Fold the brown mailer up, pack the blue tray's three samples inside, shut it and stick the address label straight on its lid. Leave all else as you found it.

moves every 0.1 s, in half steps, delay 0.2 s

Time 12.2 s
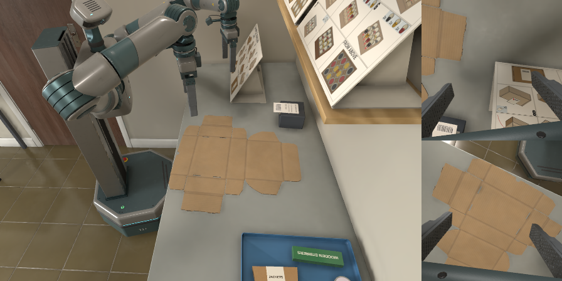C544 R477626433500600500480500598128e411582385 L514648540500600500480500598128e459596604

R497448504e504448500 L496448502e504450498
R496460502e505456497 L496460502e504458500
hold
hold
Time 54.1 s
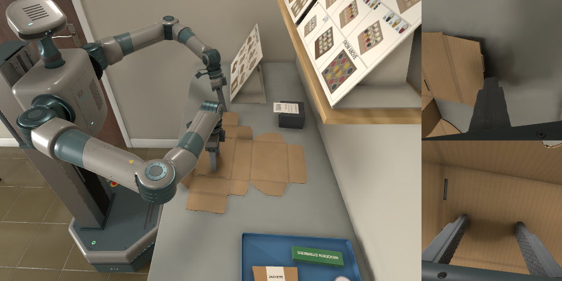C544 R495709437502600500515500599079e456643361 L507703516520592466509532594000e439628601

L491464460460502506500
L490468455469502504500
L492474457478502506500
L494494463488514511500
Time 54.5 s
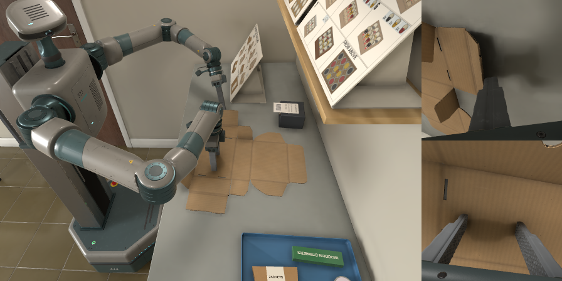C544 R495709437502600500515500599079e456643361 L506698510517583447509553585000e435633605

L497512466493526519500
L495500454491532529500
L491474441488530532500
L487460437486520523500
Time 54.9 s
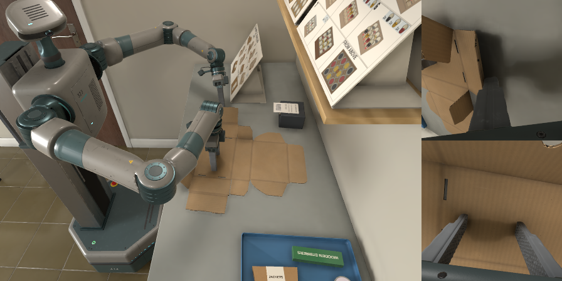C544 R495709437502600500515500599079e456643361 L506698504503580440512559580000e440636600

L486464438488512513520e530500461
L486476441491504505500
L487482440496500501535
L487490437498500501500
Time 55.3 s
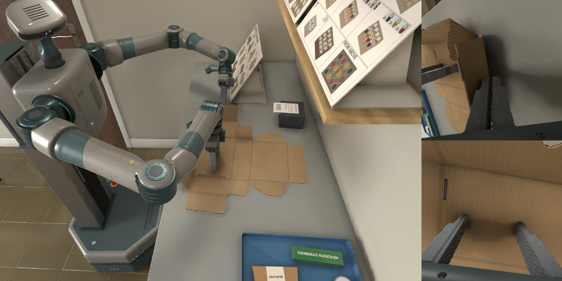C544 R495709437502600500515500599079e456643362 L504692495489575435513566574020e446636593

L486494432500500500512
L485500428
L483502432
L485500486504500499500e508484491
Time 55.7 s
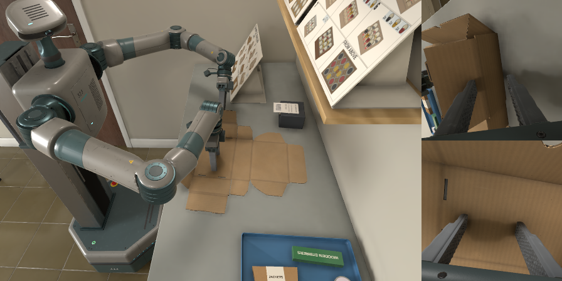C544 R495709437502600500515500599079e456643362 L502690483489574434513567573051e450636588

L481494548511500498475e484474527
L452492597516500497500e454466569
R496520498 L415496609519500497468
R496504498 L381490588530502495500
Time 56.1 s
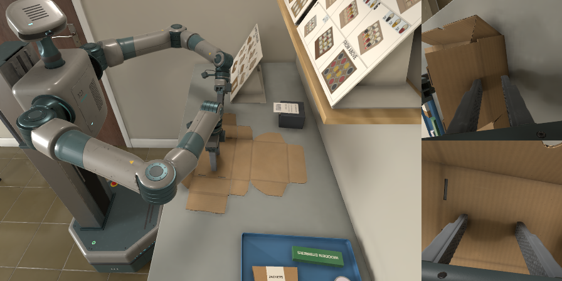C544 R495709437502600500515500599079e456643362 L496690489490579439513562577010e447632591

R495478497 L369478551542500493500
R484440488504500499500 L393466484550502491500
R473400476510500496479 L428462427555500490500e574396387
R456390462516502497500 L471466387555502490500e604396327
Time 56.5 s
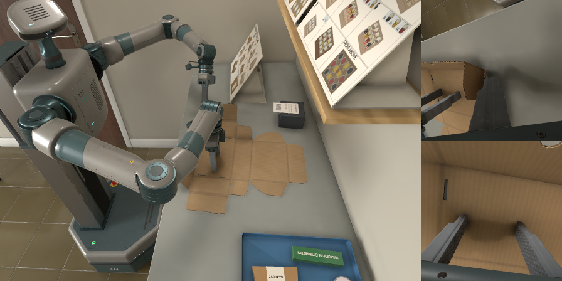C544 R494707437501600500514500599079e456642361 L478687497493589455515546588000e440623600

R439402452517502498460 L503474375550500491513e602408297
R420422442517502498500 L531488377542500493500e583436297
R404438438517500498478 L552500383533500492521
R391456436517500498500 L565520395526500493500
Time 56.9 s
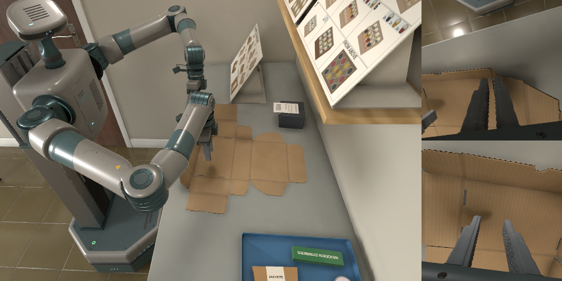C544 R486690430504599510515490598037e448635347 L478683477497599483516517597013e457606570

R385472438518500500485 L571540409520500493524
R382494444517502501500 L571566430515500493500
R384514450517502501500 L566588451509500492520
R403540462514500501500 L550610469
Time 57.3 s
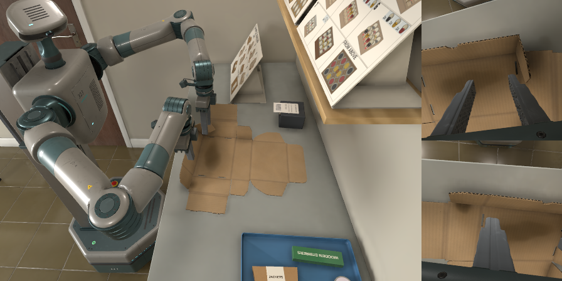C544 R468684418505598520515480597000e432634328 L490688461499600498517502599055e465607543

R431564473511500501500e419532446 L534618484502500496505e514574461
R468592485e448542471 L517598496e509560476
R495606494e472548490 L508566501e504542489
R504584499 L501538502e502524499
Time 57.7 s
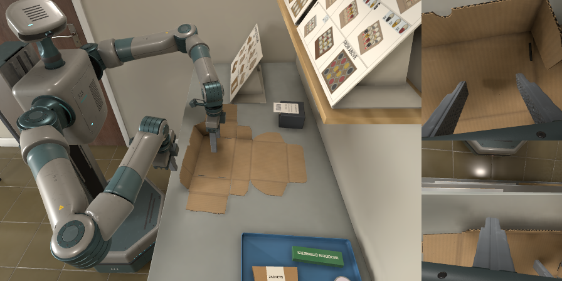C544 R455693412505596527516473595000e418640317 L497707457501600501516499599080e468618534

L498522501
L500520503499500498500
hold
R503500500
